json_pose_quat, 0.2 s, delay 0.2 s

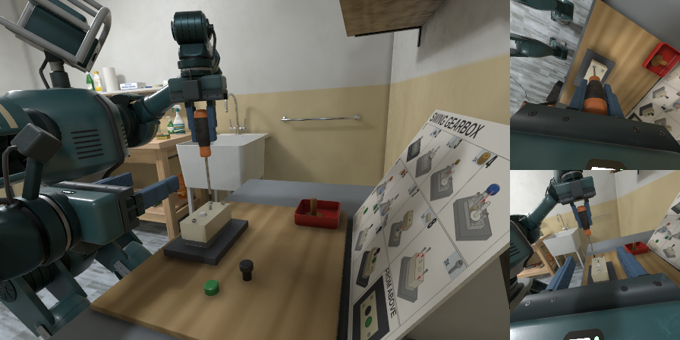R 411 -263 1051, 17 99 0, 99 -17 0, 76. L 418 -50 1087, 0 1 -100, 100 5 0, 29. Base. Camera 641 -580 1159, -20 94 -26, 98 20 -6
{"right": {"position": [0.411, -0.263, 1.051], "rotation": [0.456, -0.542, -0.455, -0.540], "gripper": 0.076}, "left": {"position": [0.418, -0.050, 1.087], "rotation": [0.004, -0.688, -0.726, -0.006], "gripper": 0.029}, "base": [0.000, 0.000, 0.000]}

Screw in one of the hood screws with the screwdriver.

{"left": {"position": [0.416, -0.052, 1.088], "rotation": [0.007, -0.294, -0.956, 0.000], "gripper": 0.001}}
